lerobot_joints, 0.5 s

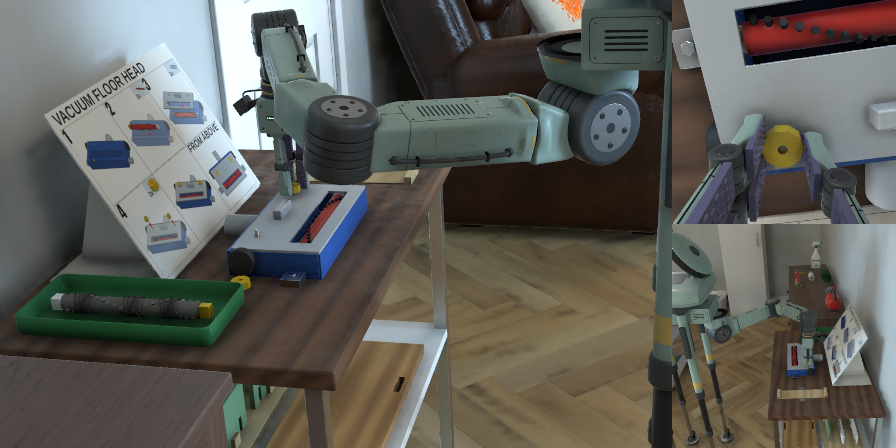R joints -41 95 78 104 -97 -100 124, 704 -98 67, 0 0 -100, 14 99 0, 25. Torso joints 550. Base. Camera 123 1524 696, 28 -88 -38, -96 -27 -8
{"j1.pos": -40.6, "j2.pos": 94.5, "j3.pos": 78.2, "j4.pos": 103.9, "j5.pos": -97.5, "j6.pos": -100.2, "j7.pos": 123.8, "grip.pos": 21, "t1.pos": 550.0, "forward.pos": 0.0, "left.pos": 0.0, "turn_left.pos": 0.0}

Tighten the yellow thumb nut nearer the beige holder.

{"j1.pos": -40.3, "j2.pos": 93.5, "j3.pos": 77.4, "j4.pos": 103.8, "j5.pos": -96.7, "j6.pos": -101.3, "j7.pos": 146.9, "grip.pos": 30, "t1.pos": 549.8, "forward.pos": 0.0, "left.pos": -0.1, "turn_left.pos": 0.0}
